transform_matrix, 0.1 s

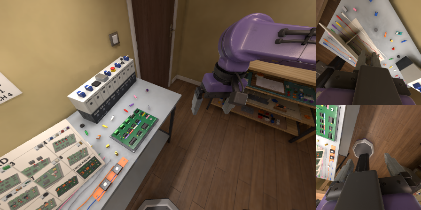R 382 -186 1241, 0 0 -100, 0 -100 0, 94. L 291 601 1157, -3 -2 -100, 100 1 -3, 20. Base. Camera 130 -4 1544, 68 -3 -74, -5 -100 0
right matrix: 1.000 0.001 0.001 0.382 0.001 -1.000 0.003 -0.186 0.001 -0.003 -1.000 1.241; gripper: 0.094
left matrix: -0.014 0.999 -0.033 0.291 1.000 0.013 -0.016 0.601 -0.016 -0.033 -0.999 1.157; gripper: 0.020
base: 0.000 0.000 0.000

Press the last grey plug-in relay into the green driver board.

right matrix: 1.000 0.001 0.001 0.382 0.001 -1.000 0.002 -0.186 0.001 -0.002 -1.000 1.241
left matrix: -0.204 0.979 -0.003 0.249 0.979 0.204 -0.021 0.646 -0.020 -0.007 -1.000 1.135
